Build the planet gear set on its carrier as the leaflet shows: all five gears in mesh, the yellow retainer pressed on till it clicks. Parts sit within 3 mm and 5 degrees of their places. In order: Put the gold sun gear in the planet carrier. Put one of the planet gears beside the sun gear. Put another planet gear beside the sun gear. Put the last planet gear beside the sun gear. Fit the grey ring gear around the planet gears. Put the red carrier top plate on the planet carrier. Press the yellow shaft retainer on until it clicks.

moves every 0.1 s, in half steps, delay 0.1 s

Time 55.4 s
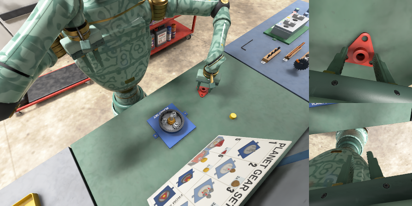C557 R445594348500600500428500430027e405567295 L562669377500600500405500531052e577593446

L499498501500500500490
L499500501
hold
hold
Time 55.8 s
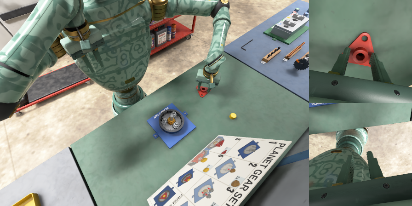C557 R445594348500600500428500430027e405567295 L562669378500600500405500531042e577593446

L500500500500500500460
L500500500500500500460
L500500500500500500490
L500500500500500500490
L500500500500500500490
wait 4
L500472500
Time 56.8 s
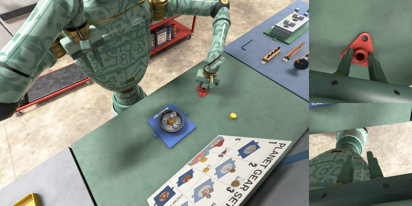C557 R445594348500600500428500430027e405567295 L562669378500600500405500531031e577593446

L499440499500502500500
L490416491500512500500
L479410478500522500500
L466422463500530500500
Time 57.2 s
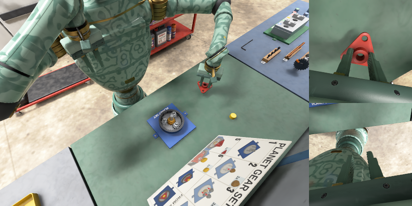C557 R445594348500600500428500430027e405567295 L560654376500600500408500539031e577588446

L455440451500536500500
L448458444500540500500
L443472440500540500500
L441480440499538501500
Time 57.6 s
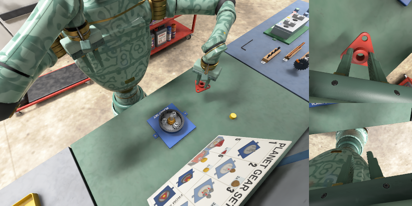C557 R445594348500600500428500430027e405567295 L550645365501600501423500563031e578586431

L439484439499538501500
L442486439500538500500
L439488439500540500500
L439490439499540501500
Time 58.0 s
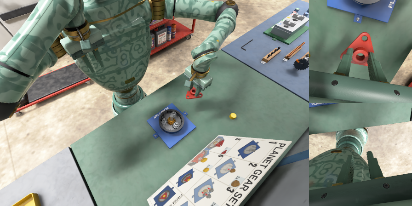C557 R445594348500600500428500430027e405567295 L537642351500600501444500583031e574585413

L441494440499538501500
L441496440499538501500
L439498439499538499500
L439500439499536499500
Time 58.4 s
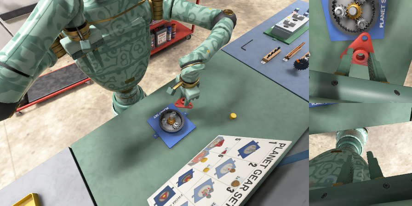C557 R445594348500600500428500430027e405567295 L526641340500600501467499594031e569586401

L442502442499532501500
L454504453499522501500
L466504466
L482502484
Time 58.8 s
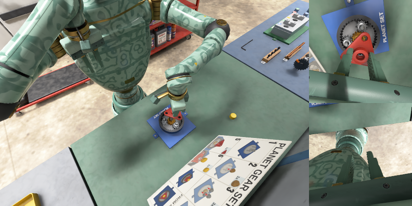C557 R445594348500600500428500430027e405567295 L515642328500600501486499599031e560588387

hold
hold
L500498500500502500500
L500498500
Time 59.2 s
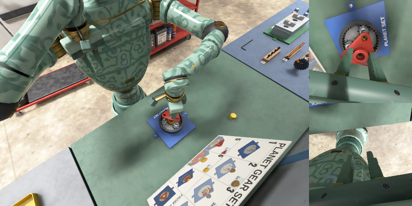C557 R445594348500600500428500430027e405567295 L514643327500600500486500599031e558589385

hold
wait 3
L499496501
hold
hold
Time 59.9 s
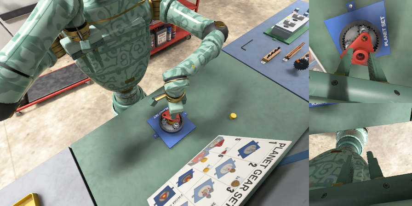C557 R445594348500600500428500430027e405567295 L514642327500600500487500599031e558589385

hold
L499508501
L499516501500498500500
L499520501
L499518501
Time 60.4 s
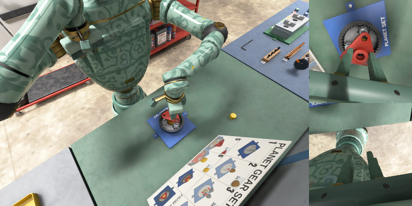C557 R445594348500600500428500430027e405567295 L514645327500600500486500599031e557591385

L500520503
L500520500
L500518500
L499518501
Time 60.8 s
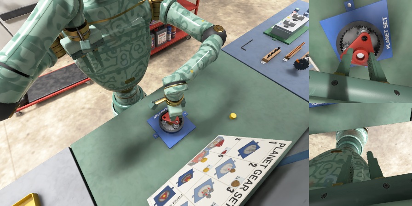C557 R445594348500600500428500430027e405567295 L514649327500600500486499599031e557593385

L499518501
L500516500
hold
L499502501500500500510
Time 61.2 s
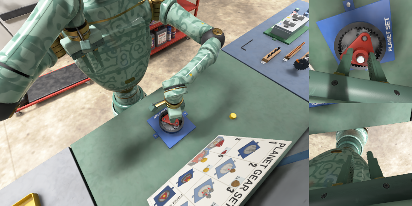C557 R445594348500600500428500430027e405567295 L514653327500600500486500599031e557596385

L500500500500500500508
hold
hold
L499498501
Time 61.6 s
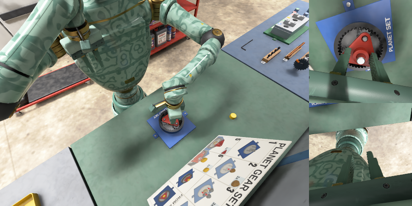C557 R445594348500600500428500430027e405567295 L514654327500600500486500599039e557596385

hold
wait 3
L501472501
L506448503500500500509
L533446506
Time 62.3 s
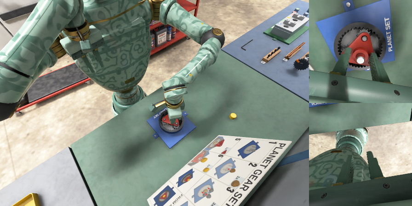C557 R445594348500600500428500430027e405567295 L514652327500600500486500599039e557595385

L566460508
L591482510
L602502512
L604512514
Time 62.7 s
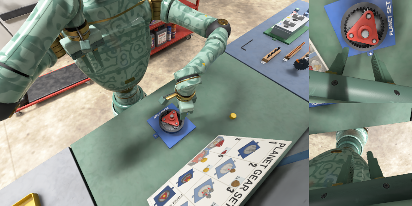C557 R445594348500600500428500430027e405567295 L526643328500600500486500599048e563589391

L603516515
L604516514
L604518514
L602518512
